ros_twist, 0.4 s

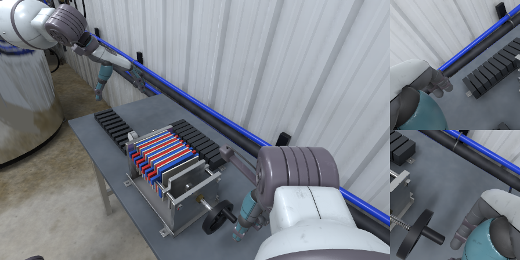R 599 -354 155, -32 9 -94, 95 3 -32, 6, tips 21 39 153, 23 77 155, 9 55 92. L 612 234 234, 1 0 -100, -99 14 -1, 119, tips 21 20 148, 30 -136 150, 5 -136 151. Base. Camera 323 -443 605, 57 57 -59, 74 -66 9

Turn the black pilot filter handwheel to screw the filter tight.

right_twist: {linear: {x: 0.005, y: 0.039, z: -0.048}, angular: {x: 0.02, y: 0.05, z: 0.00}}
right_gripper: {position: 0.006}
right_thumb: {thumb_x: 0.000, thumb_y: 0.000, thumb_z: 0.000}
right_index: {index_x: 0.000, index_y: 0.000, index_z: 0.000}
right_middle: {middle_x: 0.000, middle_y: 0.000, middle_z: 0.000}
left_twist: {linear: {x: 0.000, y: 0.000, z: 0.000}, angular: {x: 0.00, y: 0.00, z: 0.00}}
left_gripper: {position: 0.119}
left_thumb: {thumb_x: 0.000, thumb_y: 0.000, thumb_z: 0.000}
left_index: {index_x: 0.000, index_y: 0.000, index_z: 0.000}
left_middle: {middle_x: 0.000, middle_y: 0.000, middle_z: 0.000}
cmd_vel: {linear: {x: 0.000, y: 0.000}, angular: {z: 0.000}}
